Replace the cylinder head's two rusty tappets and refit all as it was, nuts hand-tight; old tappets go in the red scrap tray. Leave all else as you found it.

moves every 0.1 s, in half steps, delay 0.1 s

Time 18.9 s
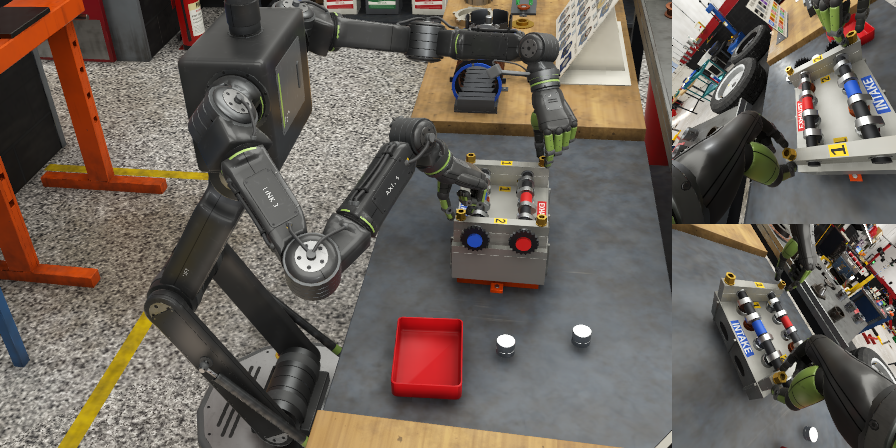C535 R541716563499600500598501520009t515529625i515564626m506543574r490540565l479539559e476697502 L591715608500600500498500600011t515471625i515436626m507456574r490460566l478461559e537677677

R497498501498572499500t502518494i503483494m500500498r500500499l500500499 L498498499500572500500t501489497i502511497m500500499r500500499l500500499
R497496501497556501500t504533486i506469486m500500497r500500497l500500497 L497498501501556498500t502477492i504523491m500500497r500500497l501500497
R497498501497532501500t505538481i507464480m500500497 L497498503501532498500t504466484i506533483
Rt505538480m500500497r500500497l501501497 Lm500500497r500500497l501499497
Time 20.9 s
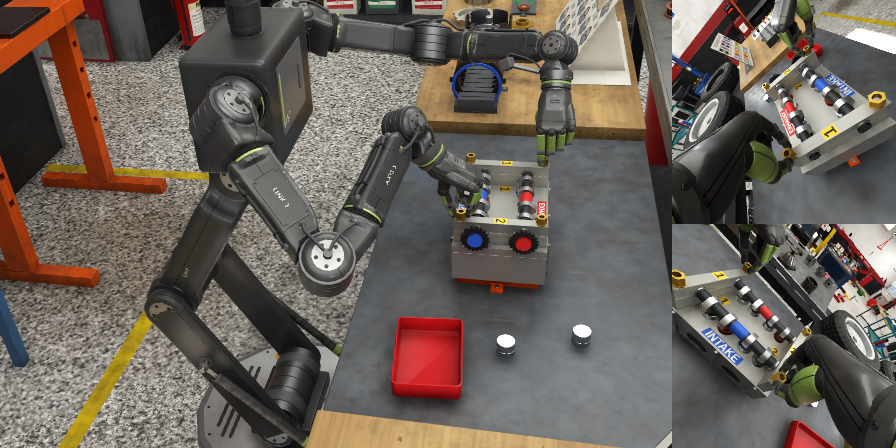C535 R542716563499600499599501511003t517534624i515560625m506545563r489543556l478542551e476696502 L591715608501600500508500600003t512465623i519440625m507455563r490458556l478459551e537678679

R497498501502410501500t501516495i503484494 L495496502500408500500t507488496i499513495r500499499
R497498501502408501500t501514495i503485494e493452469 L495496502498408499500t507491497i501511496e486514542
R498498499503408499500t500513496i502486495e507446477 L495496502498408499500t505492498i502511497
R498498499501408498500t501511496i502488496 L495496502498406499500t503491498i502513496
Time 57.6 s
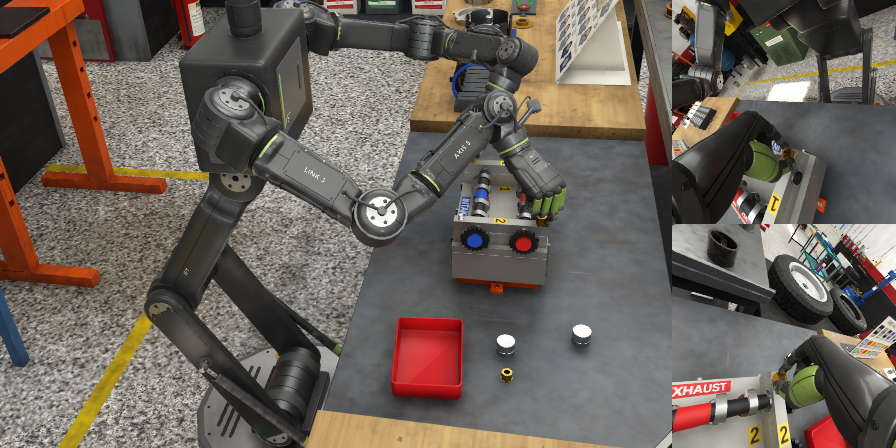C535 R578717555500600501570500429002t516535623i516560625m507544568r491540559l479540554e501694531 L555715616500600500583500556005t515467625i516439625m507456564r490459557l479459552e535679686

Rt502516494i504479492m500500497r500501498l500501498 Lt501496498i500503499m500500502r500499502
Rt501512496i503483494m500500497l500501498 Lt501497499i500502500m500501503l500500502
Rt501510497i503485495r499501499 Li500502499m500501503r500501503l501500502
R497498501500486500500t501508498i501487496m500501498r499501499l500501499 L496498500500486500500t501492498i501507498
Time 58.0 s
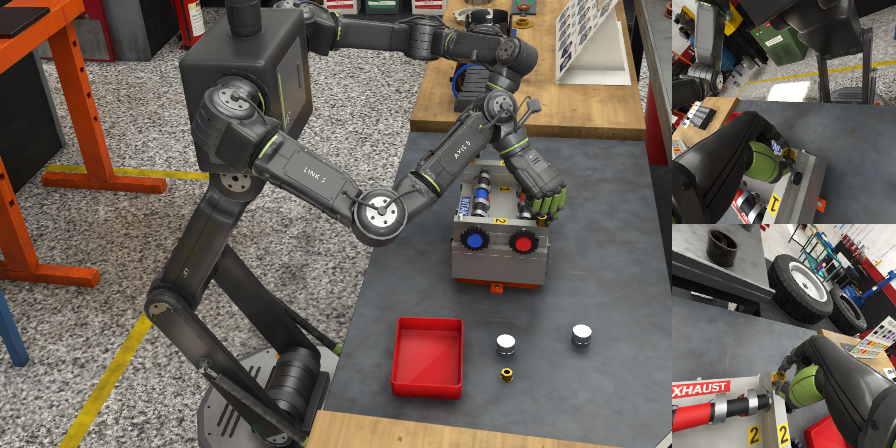C535 R578717555500600501570500429003t515534623i517561625m507544564r490541557l478541552e501694531 L555715616500600501583500556005t515467624i516438625m507457567r490459560l478459554e535679686

R497498501500442500500t501509497i501486495 L497498501500442500500t502486496i502511496m500499500r499500500l501500500
R496498500500400500500t502513496i502483494r500501499 L497498503501402498500t502483495i502513496m500499498r500499498l500499498e468504582
R496498500500386500500t502515495i502482494r500501499 L495496502501386498500t503482494i502515495m500500497
R496498500503386499500t501516494i503480492r500502499 L495496502498386499500t504484494m500500497r500499497l500500498
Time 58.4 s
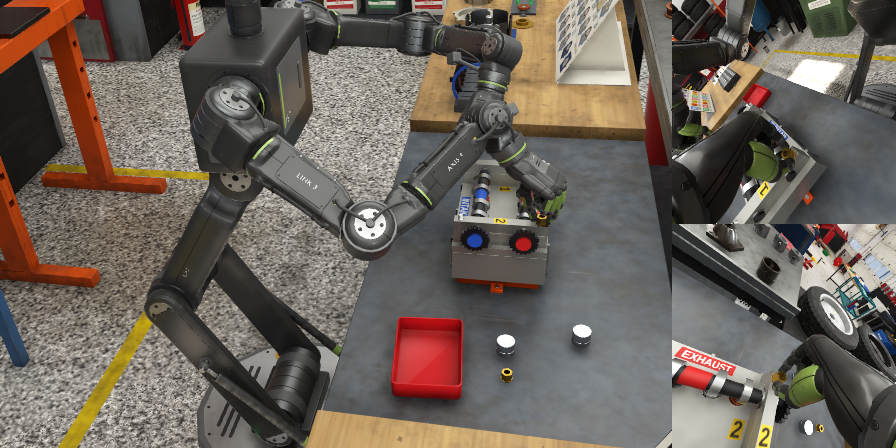C535 R578717555500600500598500481004t516534623i516561625m507545563r490542556l478542551e494695519 L555716616501600502536498593003t514466624i516439625m507456566r490458559l479459553e529679700

R496498500503392499500 L496496500498392499500t504486495i502513495l500500498
R496498500501400498500t501513496i503482493 L496498500498400499500t504489496i502511496m500499498r499499498e475506537
R496498500500404500500t501511496e509472488 L496496500498404499500t503490497i501510497l500499499e482526514
R496498499502406501500i503483494 L496496500498404499500t503488496i502513496
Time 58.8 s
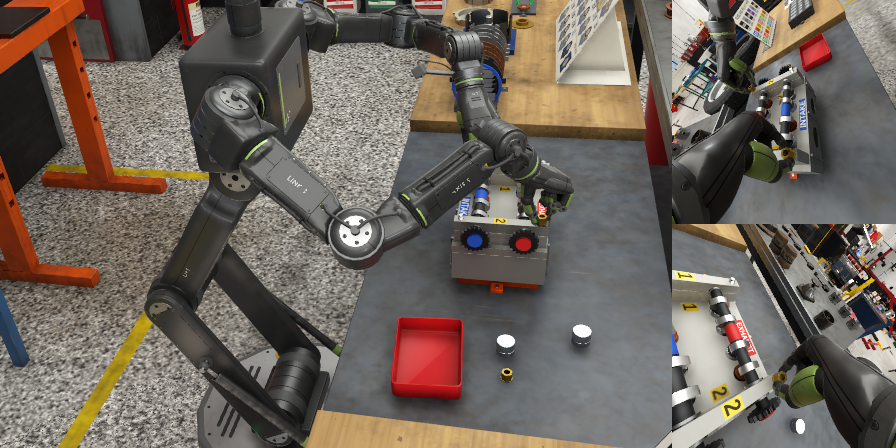C535 R578716555501600500584500554003t516534623i515561625m507545563r490543556l478542551e492690513 L554716616500600501462499593004t514465624i515438625m507455563r490457557l478458551e523681709

R496498499502406501500i503484494 L496496499501404498500t504482494i503519493
R494498498500404500500 L496496499501406498500i504520493
R494498498500406500500t501513495i503482493 L496496499501406498500i503519493
R494498498500418500500t500507498i501491497 L496496499500416500500t501491497i501510497
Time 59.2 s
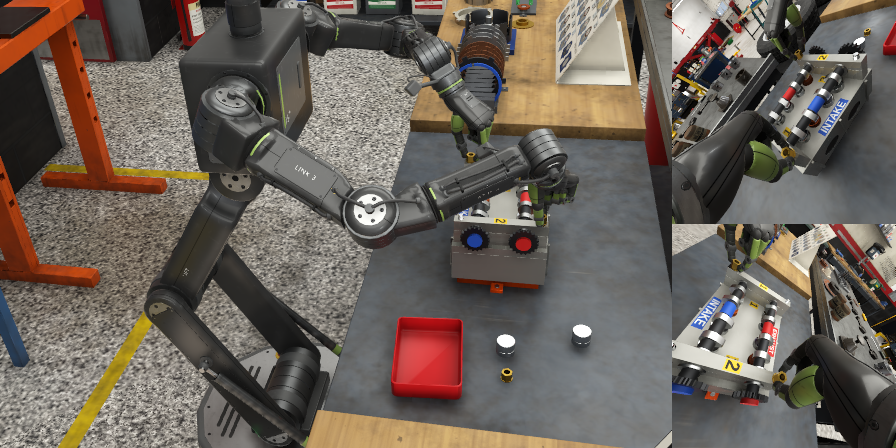C535 R578717555501600501531499595004t516534623i516560625m507545563r490543556l478542551e501682520 L554715616500600500412500547003t515465624i516438625m507455563r489457556l478458551e525686702

R494498498500434500500t500500501i500500501 L496496499501434498500t499500500i499500500
R494498498500474500500t500498500i500502500 L496496499503474499500t500502500i500498500
R494498500500524500500t500496500i500504500 L498498499502524501500t500504500i500496500
R494498500500556500500t500496499 L497498501502556501500t500504500i500496500
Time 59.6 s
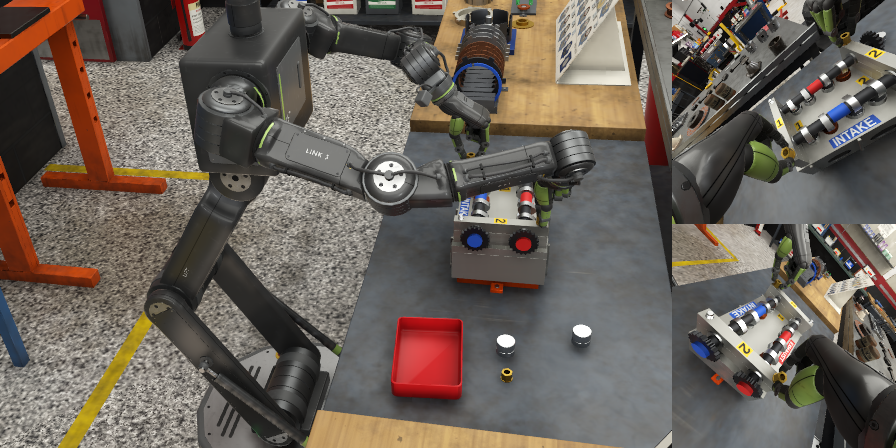C535 R578717554501600501512499599007t516532623i515563626m507545563r490543556l478542551e505679525 L554715616500600500404500529007t515467624i515436625m507455563r489457556l478458551e527688697

R496498500500568500500t500497500 L497498501500568500500i500497500
R497498501500582500500i500502499m500500502r500499501l500499501e453536450 L497498501500582500500t500504500i500499500m500501505r500501504l500500502e480472552
R499498504502592501500t500499501i500502500m500499505r500500503l500499503e453548467 L499498502500594500500t501504500m500502507l501502505
R497498503502598501500e465568501 L502496501498598499500m499501508l501503505
